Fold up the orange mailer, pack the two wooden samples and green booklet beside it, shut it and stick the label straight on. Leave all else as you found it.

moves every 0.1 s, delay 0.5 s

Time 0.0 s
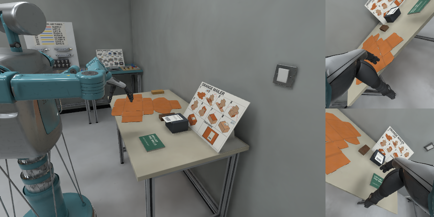C523 R442589487500600500597500524096t515488623i521606624m504606625e436545410 L377612558500600500403500477096t515512623i521394624m504394625e292594535

hold
B500503500
B501509502
B502518503
B503528505
B504536506
B505544507
B506551508
B507556510
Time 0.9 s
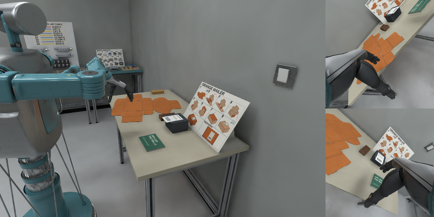C523 R441589491500600500597500524096t515488623i521606624m504606625e435545414 L376611562500600501403500476096t515512623i521394624m504394625e291594538

B507561511
B507564511
B507566511
B508567511
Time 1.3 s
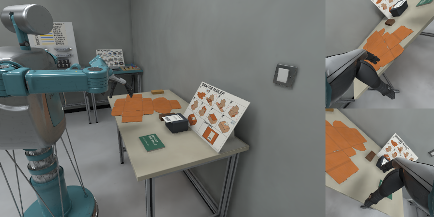C523 R437589516500600500596500526096t515488623i521606624m504606625e433545435 L370612585500600501403500474096t515512623i521394624m504394625e286594556

B508568512
B507566512
B507563511
B507559510
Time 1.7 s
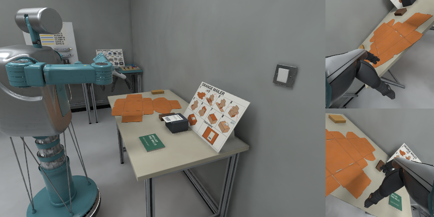C523 R431589544500600500596500529096t515488623i521606624m504606625e430545467 L363612611500600500404500471096t515512623i521394624m504394625e279594583

B506554509
B505548508
B504541507
B504533505
